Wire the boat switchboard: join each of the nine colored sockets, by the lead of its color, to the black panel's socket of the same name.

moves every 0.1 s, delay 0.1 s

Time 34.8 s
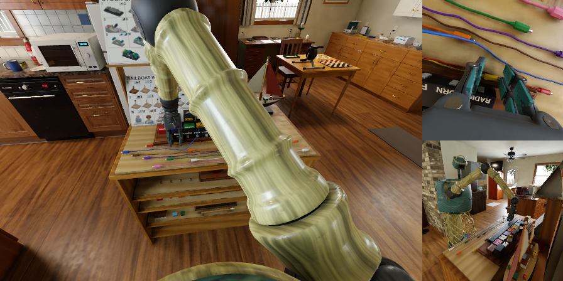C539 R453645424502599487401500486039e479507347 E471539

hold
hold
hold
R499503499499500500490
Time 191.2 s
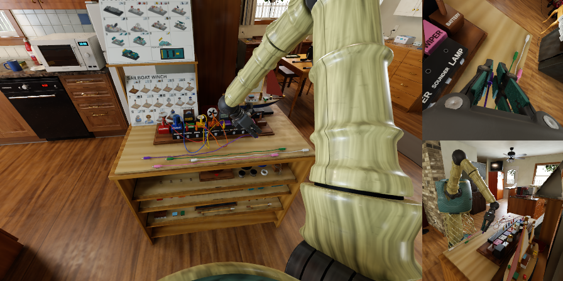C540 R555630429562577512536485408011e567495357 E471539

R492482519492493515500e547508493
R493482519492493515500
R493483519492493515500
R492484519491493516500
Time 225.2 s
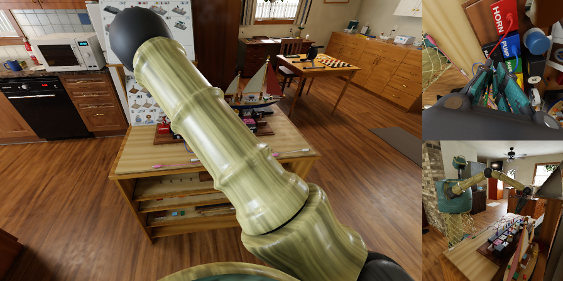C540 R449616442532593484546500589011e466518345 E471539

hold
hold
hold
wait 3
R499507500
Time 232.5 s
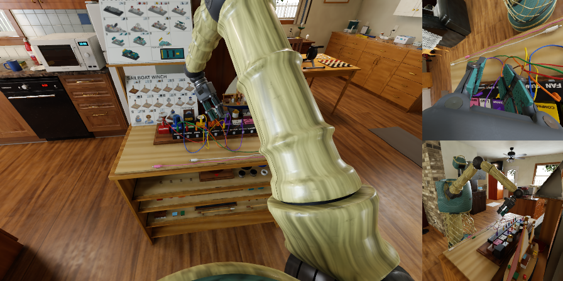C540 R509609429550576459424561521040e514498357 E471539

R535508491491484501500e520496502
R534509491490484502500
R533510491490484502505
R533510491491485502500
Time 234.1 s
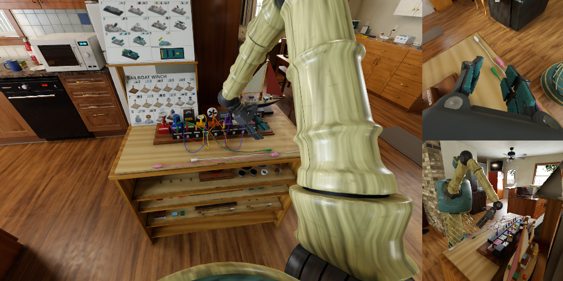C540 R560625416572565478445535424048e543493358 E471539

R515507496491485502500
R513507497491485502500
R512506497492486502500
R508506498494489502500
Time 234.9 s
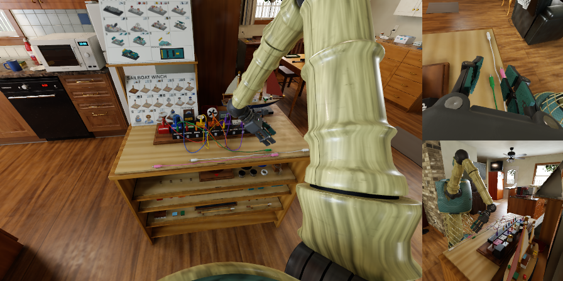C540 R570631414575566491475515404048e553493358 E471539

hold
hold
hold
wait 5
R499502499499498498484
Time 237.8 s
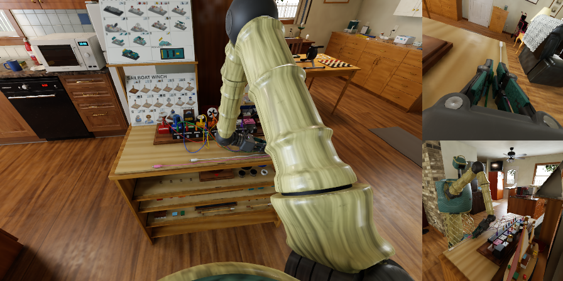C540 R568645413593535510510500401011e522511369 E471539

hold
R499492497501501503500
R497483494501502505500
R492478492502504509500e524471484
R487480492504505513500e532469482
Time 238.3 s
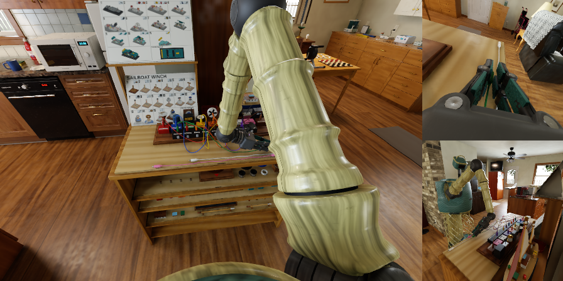C540 R567640411591542508508503400011e527503365 E471539

R481481495505506516500e535469481
R475480498504507517500e535471480
R469480500504507517500e534476481
R464480502505507517500e532480482
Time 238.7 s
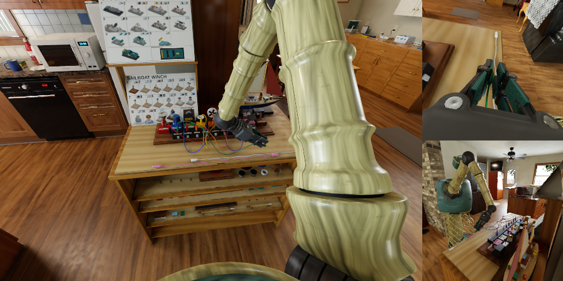C540 R558633410580559504498509400011e538493358 E471539

R460479505505507518500
R458479508504507518500
R454480511504507518500
R451481512505507518500e521495494
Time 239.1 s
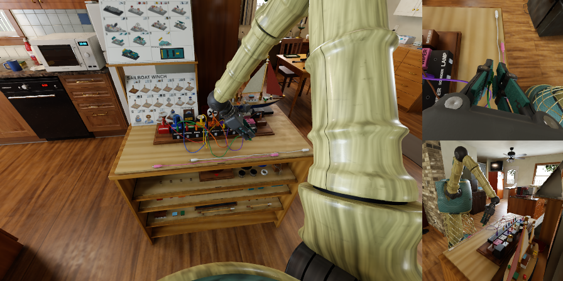C540 R541624413563578502485514402011e550486351 E471539

R450481514505507517500e520499497
R450482515505506517500
R449483518505506518500
R449484519505506518500
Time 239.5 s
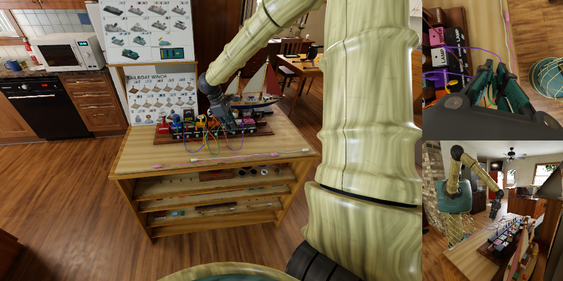C540 R517615420539592503470516406011e558485349 E471539

R450486520504507518500e510508507
R451488522505507518500e509511510
R453490524505506518500
R454491524505506518500
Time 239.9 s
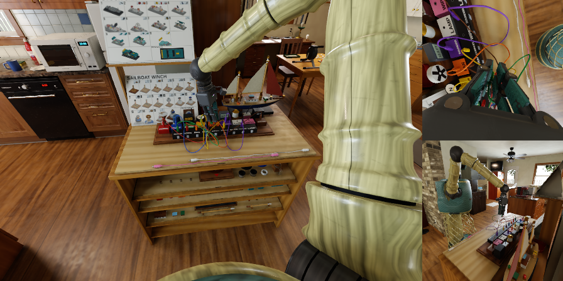C540 R498610428518598507459514410011e560487352 E471539

R457493525505507518500
R460496526505507518500
R465500528506507519500e510519515
R470503530506507519500
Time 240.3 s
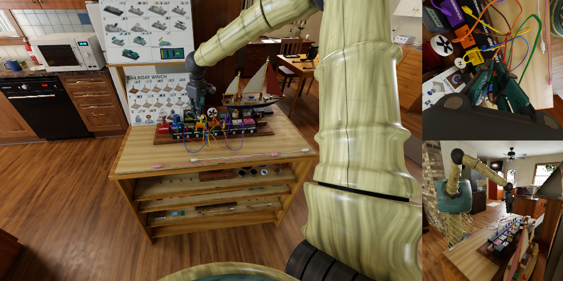C540 R479608440491599514446507416011e562495358 E471539

R477507531505506517500
R481510531504505514500
R488515522503503509500
R494517512502501504500
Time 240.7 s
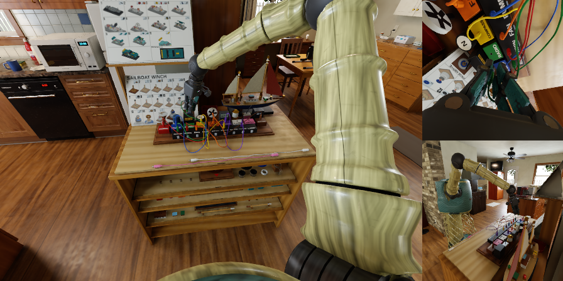C540 R471611452474594520440500420011e563502363 E471539

R498511504
hold
hold
hold
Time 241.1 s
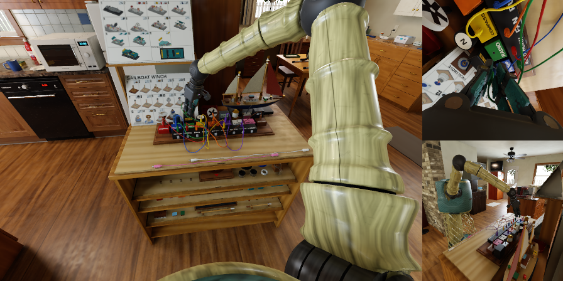C540 R470615453472594521439500420011e563505366 E471539

hold
hold
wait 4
R501508499
R503516499
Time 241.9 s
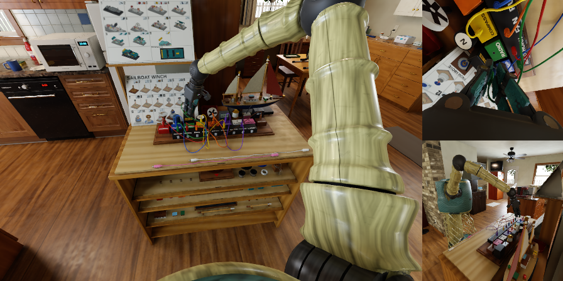C540 R470615453472594521439500420011e563505366 E471539

R504523499
R504526498e501512508
R503525498e501512508
R501520499e498509506
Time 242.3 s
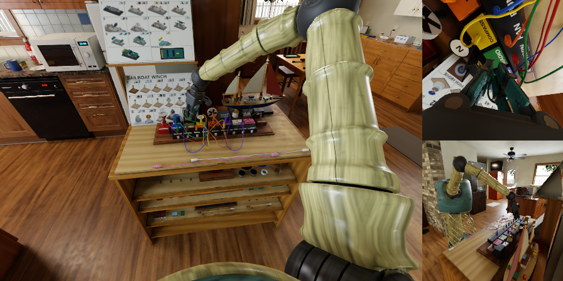C540 R472625453472594521439500420011e563510369 E471539

R500514499e497506504
R500510499e497504503
R500507499e498503503
R500507499e498504503
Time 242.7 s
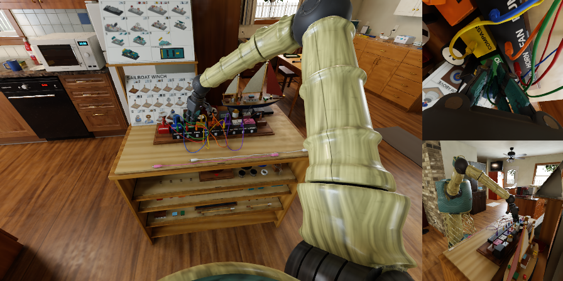C540 R472631453472594521440500420011e561512371 E471539

R500505500e498503502
R500503500499500500500e499502501
Re499501501
hold
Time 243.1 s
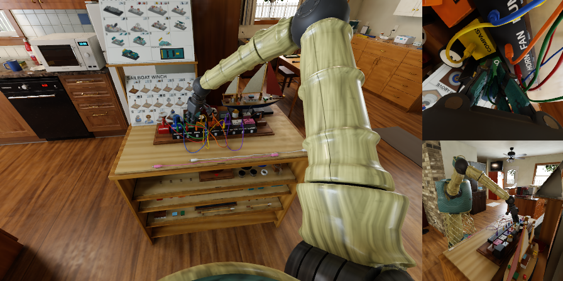C540 R472632453472594521439499420011e561512371 E471539

hold
hold
R500504499
R500507499
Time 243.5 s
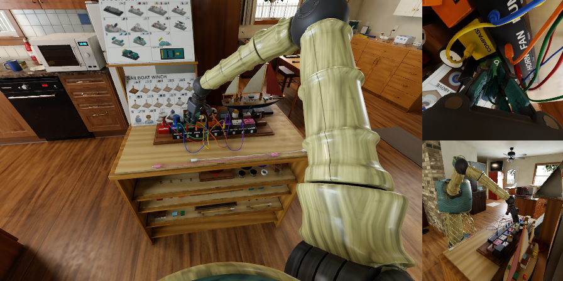C540 R472633453471593521439499420011e561512371 E471539

R499507499498500498500
R499507500496500495500
R499507500495500493500
R500506500495500493500
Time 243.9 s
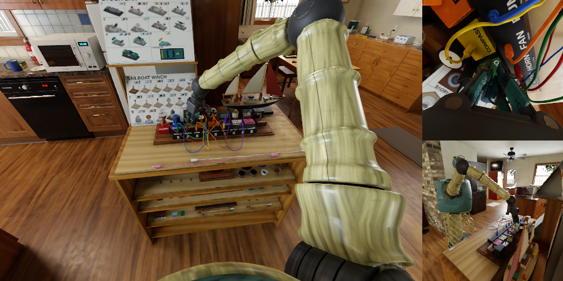C540 R472633453476595518439500421011e558513372 E471539

R500505499496500495500
R501504499
hold
hold
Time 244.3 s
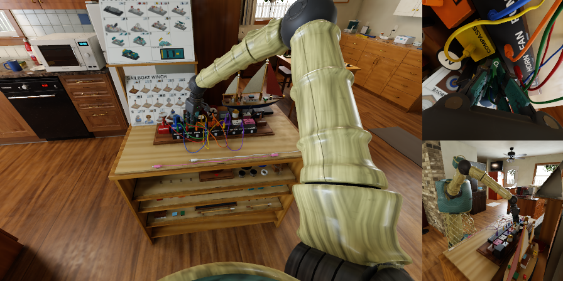C540 R472634453479596516439500421011e556513372 E471539

R501501499
R501498499
hold
hold
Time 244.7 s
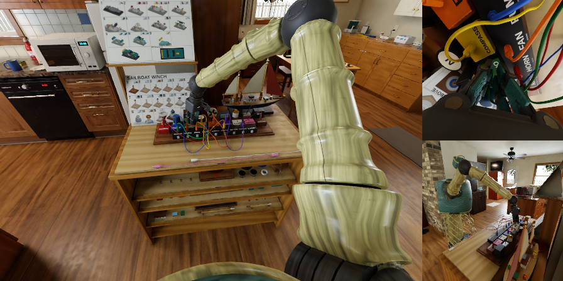C540 R472634453480597515439499421011e556513372 E471539

R500499499500500500510
R500499499500500500508
hold
R500498500
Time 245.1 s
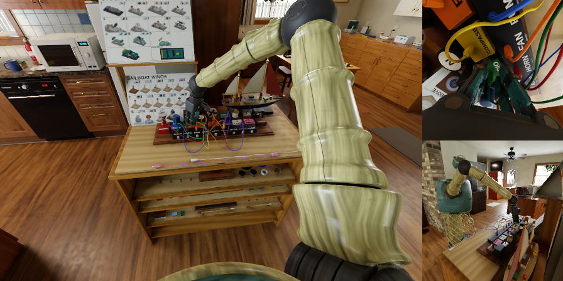C540 R472633453480597515439499421019e556513372 E471539

R502491498
R504480496
R506467494e514485489
R510458493500500499500e517481485
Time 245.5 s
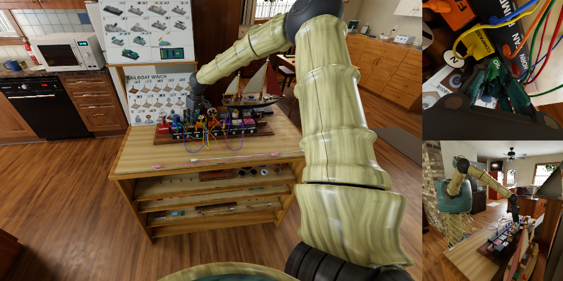C540 R474626452480597515439499421019e559509369 E471539

R520459490498498494500e514479483
R531465487496497489500
R541476486495496486500
R548485485495496486500
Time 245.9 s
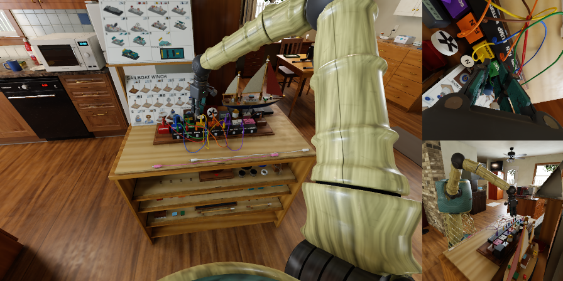C540 R486611447492599511442504418019e565500362 E471539

R552493485496497487500
R553497485496497488503e516489487
R552500485496497488500e517492489
R552502486496497489505
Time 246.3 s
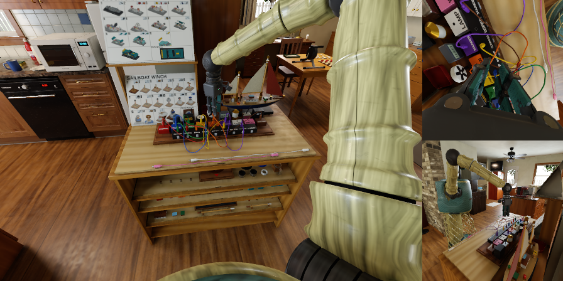C540 R506608441506600506447508416022e570495357 E471539

R552504486496497490500
R552505486497497490504
R553506486497498490500e516495489
R553506486497498490503e516496490
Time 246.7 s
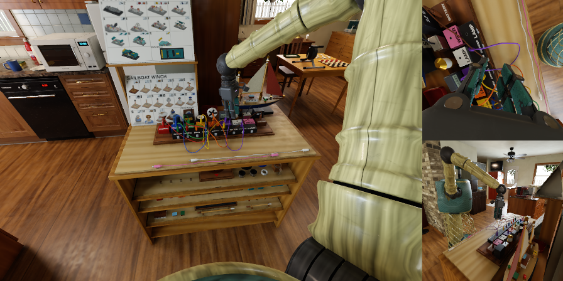C540 R531610435521598502452512413031e580492350 E471539

R553508486497498490500e515496490
R552508486497497490504e513496491
R552509486497497491500e512497491
R551509487497498491504e510498492
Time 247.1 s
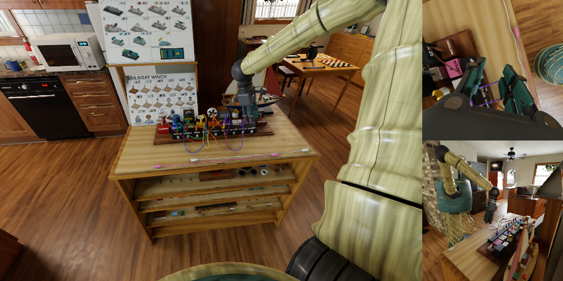C540 R554614429534594499457514411038e587491346 E471539

R551510487497498491500e509499494
R552511487497498490504e508498494
R551511487497497490500e505498496
R552512487497497490500e504499497
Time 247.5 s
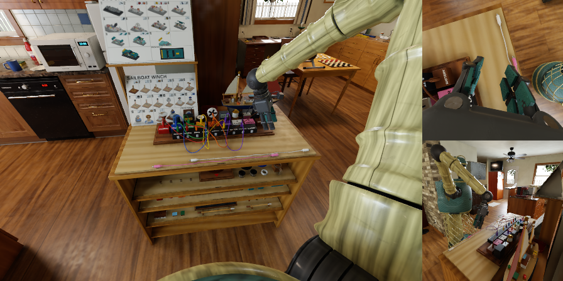C540 R576619424546589496462515409046e592490343 E471539

R551511487497497490500e502500498
R551512487497497489500e499501501
R551513487497497488500e496502504
R550514488496497487500e493503508
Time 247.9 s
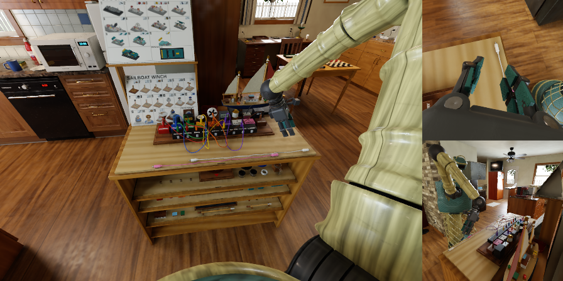C540 R595623419556582495468516407046e593490342 E471539

R547514489496497486500e488505512
R542513490496496486500e484506515
R532512492496497488500e484508515
R521509495497498491500e486508514
